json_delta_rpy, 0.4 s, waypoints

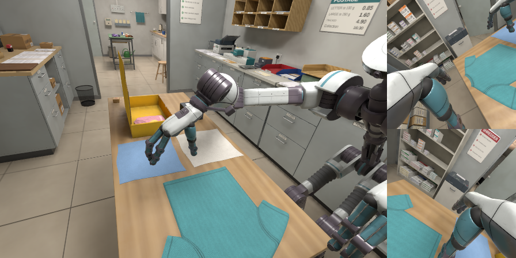R 940 -123 145, 9 2 -100, 99 5 9, 119, tips 21 -14 152, 30 130 154, 6 130 154. L 689 273 198, 0 0 -100, -100 0 0, 119, tips 22 14 152, 30 -130 154, 6 -130 154. Base. Camera 1088 315 525, -37 -77 -52, -92 39 7

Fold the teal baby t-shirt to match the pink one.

{"right": {"position": {"x": -11.1, "y": -6.0, "z": -4.6}, "rotation": {"roll": -0.8, "pitch": 4.5, "yaw": -2.6}, "thumb": {"thumb_x": -0.2, "thumb_y": 0.1, "thumb_z": 0.0}, "index": {"index_x": 0.1, "index_y": -0.1, "index_z": 0.0}, "middle": {"middle_x": 0.0, "middle_y": -0.1, "middle_z": 0.0}}, "left": {"position": {"x": -0.1, "y": -0.4, "z": 0.1}}, "base": {"forward": 0.0, "left": -0.1, "turn_left": 0.0}}
